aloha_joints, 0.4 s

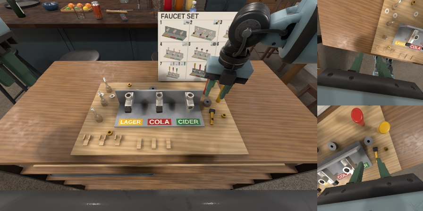R joints 139 40 -109 106 -74 82 -105, 488 -193 126, 1 0 -100, -24 -97 0, 39. L joints 152 63 -99 113 -65 104 -127, 408 316 253, 0 0 -100, 0 -100 0, 40. Torso joints 416. Base. Head 0 51. Camera 185 -1 437, 63 0 -78, 0 -100 0
[2.661, 1.093, -1.735, 1.981, -1.136, 1.822, -2.220, 0.36, 2.428, 0.705, -1.902, 1.844, -1.294, 1.432, -1.827, 0.35, 0.416, 0.000, 0.000, 0.000, -0.001, 0.891]

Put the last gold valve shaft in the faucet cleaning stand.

[2.661, 1.093, -1.735, 1.981, -1.136, 1.823, -2.220, 0.36, 2.342, 0.766, -1.959, 1.849, -1.396, 1.358, -1.833, 0.35, 0.416, 0.000, 0.000, 0.000, -0.001, 0.891]
